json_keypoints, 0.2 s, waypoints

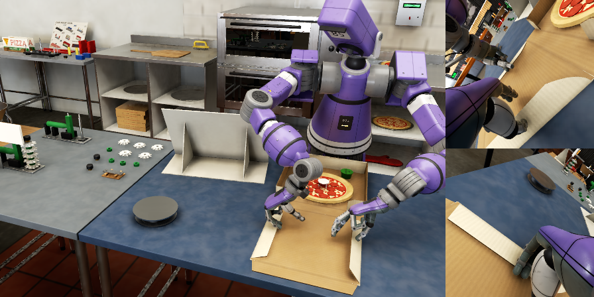R 529 -218 832, 1 17 -99, -12 -98 -17, 53, tips -18 -23 110, 19 44 118, 4 46 115, -10 41 65. L 560 17 848, 30 -8 -95, 15 99 -4, 54, tips 18 -45 122, 22 -113 121, 4 -115 124, -10 -44 55. Base. Camera 1591 -200 1570, -90 -17 -41, -19 98 1
{"right": {"points": [527.6, -238.8, 949.8, 533.2, -182.7, 837.8, 524.8, -253.8, 825.4], "thumb": [-18.5, -22.6, 109.5], "index": [19.5, 44.4, 118.3], "middle": [4.3, 45.7, 115.5], "ring": [-9.9, 41.0, 65.1]}, "left": {"points": [523.9, 26.8, 962.5, 565.4, 53.9, 847.1, 554.5, -19.7, 849.9], "thumb": [18.2, -44.7, 122.1], "index": [21.5, -113.1, 121.2], "middle": [3.8, -115.2, 124.4], "ring": [-10.1, -43.7, 54.9]}, "base": [0.0, 0.0, 0.000]}

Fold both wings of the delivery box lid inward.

{"right": {"points": [525.6, -239.6, 934.1, 530.7, -178.0, 823.2, 520.8, -258.8, 808.7], "thumb": [-19.6, -24.1, 108.4], "index": [22.5, 56.4, 124.3], "middle": [2.5, 53.4, 121.3], "ring": [-9.8, 40.8, 65.3]}, "left": {"points": [524.7, 29.5, 943.3, 563.9, 33.7, 826.3, 553.6, -22.2, 835.0], "thumb": [20.2, -62.1, 113.5], "index": [21.4, -113.5, 121.2], "middle": [3.9, -115.3, 124.4], "ring": [-10.0, -43.8, 54.9]}, "base": [-0.1, 0.0, 0.000]}
